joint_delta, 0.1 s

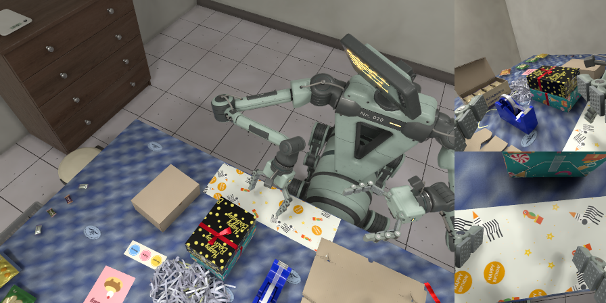R joints 66 59 -56 133 -111 106 84, 469 -238 41, 32 -12 -94, -34 -94 0, 116. L joints 35 30 -19 138 -127 59 12, 510 5 252, 61 -79 -7, -79 -62 -1, 116. Torso joints 221. Camera 974 -117 972, -54 -28 -79, -47 88 1

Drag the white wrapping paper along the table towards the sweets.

R526512465502505480507460
